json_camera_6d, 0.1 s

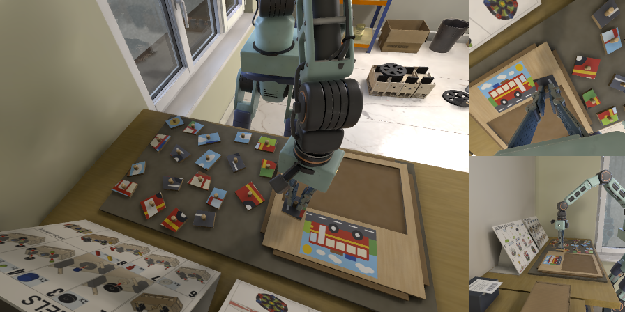R 147 105 514, 8 62 78, -83 -39 39, 11. Base. Camera 576, -7 -62 -78
{"arm": {"position": [0.147, 0.105, 0.514], "rotation": [-0.552, 0.680, -0.483, -0.830, -0.394, 0.395], "gripper": 0.011}, "base": [0.000, 0.000, 0.000]}

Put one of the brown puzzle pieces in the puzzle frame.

{"arm": {"position": [0.180, 0.093, 0.520], "rotation": [-0.674, 0.613, -0.412, -0.734, -0.495, 0.464], "gripper": 0.000}, "base": [0.000, 0.000, 0.000]}
